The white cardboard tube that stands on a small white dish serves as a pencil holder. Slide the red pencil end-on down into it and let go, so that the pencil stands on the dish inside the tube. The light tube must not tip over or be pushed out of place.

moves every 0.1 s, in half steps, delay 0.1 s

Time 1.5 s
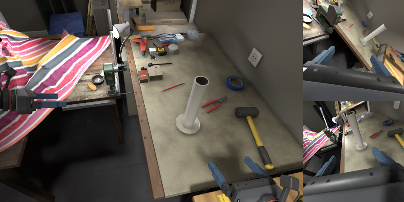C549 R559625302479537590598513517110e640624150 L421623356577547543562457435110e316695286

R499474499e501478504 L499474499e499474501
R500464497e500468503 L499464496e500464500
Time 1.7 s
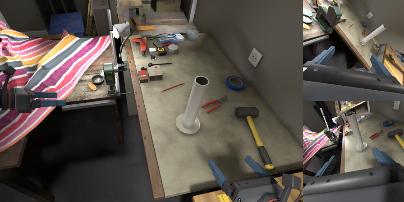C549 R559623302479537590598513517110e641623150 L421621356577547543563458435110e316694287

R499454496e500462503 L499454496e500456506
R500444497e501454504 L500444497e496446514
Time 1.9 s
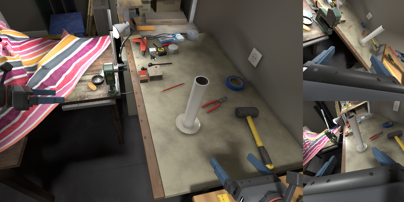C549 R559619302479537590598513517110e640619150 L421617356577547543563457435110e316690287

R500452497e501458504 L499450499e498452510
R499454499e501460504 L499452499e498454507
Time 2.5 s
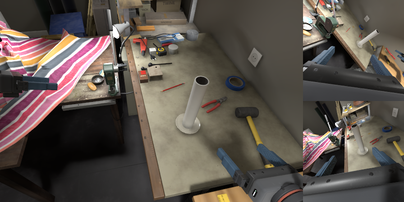C549 R559604302479537590598513517110e641605150 L421602356577547543563458435110e316676288

R500458497e501462504 L500458497e500458503
R500460497e500464503 L499460499e499458501
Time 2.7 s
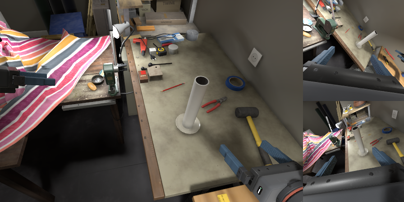C549 R559599302479537590598513517110e641600150 L421597356577547543563458435110e316671288

R499460499e501464504 L499458499e500458503
R499456499e501460504 L500454497e500456506
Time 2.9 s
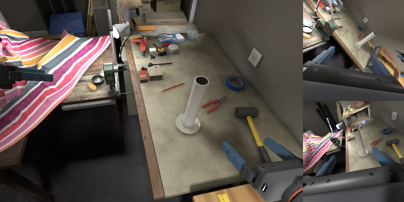C549 R559595302479537590598513517110e641596150 L421593356577547543563458435110e316667288

R500456497e500460503 L500456497e498456504
R500456497e500462503 L499456496e499456501
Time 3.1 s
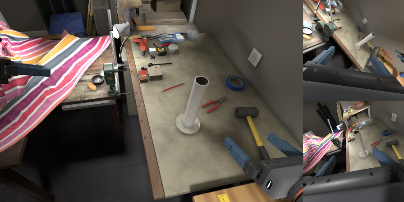C549 R559592302479537590598513517110e641591150 L421590356577547543563458435110e316662288

R499456496e500460503 L499456496e500456503
R499458496e500462503 L500458497e500458503
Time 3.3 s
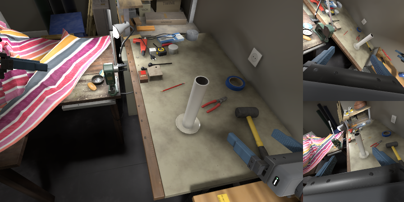C549 R559586302479537590598513517110e641587150 L421584356577547543563458435110e316658288

R500466497e500464503 L500464497e502462496
R499480499e500476503 L500478497e502474493
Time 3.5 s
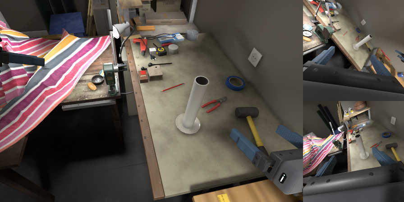C549 R559583302479537590598513517110e641582150 L421580356577547543563458435110e316653288

R500488497
hold
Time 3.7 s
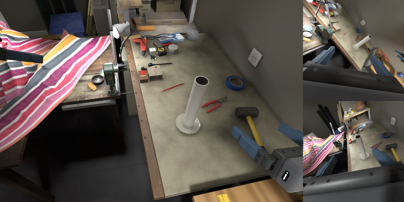C549 R559580302479537590598513517110e640579150 L421578356577547543562458434110e316650286

L499496499
hold
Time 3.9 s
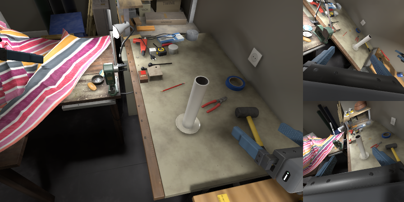C549 R559580302479537590598513517110e640579149 L421578356577547543563458435110e316650286

hold
L512502505500500500495
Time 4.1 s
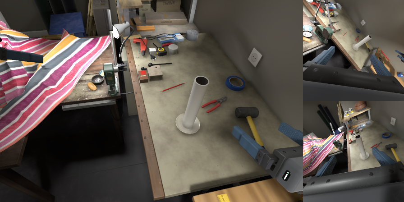C549 R559580302479537590598513517110e640579150 L421578356577547543563458435110e316650286

L529510517501500501490
L546520531500502503500
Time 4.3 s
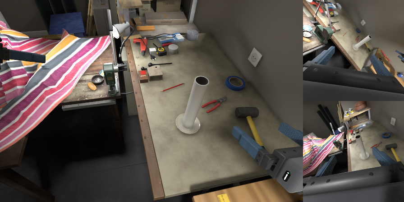C549 R559580302479537590598513517110e640579150 L422578357577547543563457435110e316650287

L559526541501504504494
L568530549502504509500
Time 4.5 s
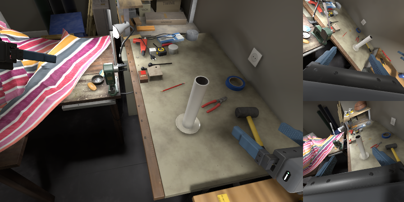C549 R559580302479537590598513517110e640579150 L429582362577549542562458434094e316648290

L574534552502506509495
L578536554502506509500
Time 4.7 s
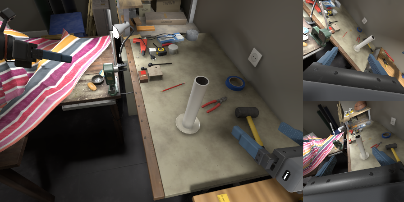C549 R559580302479537590598513517110e640579150 L437586368576551541563461432089e316644296

L579538555502506511495
L578538554502506511500
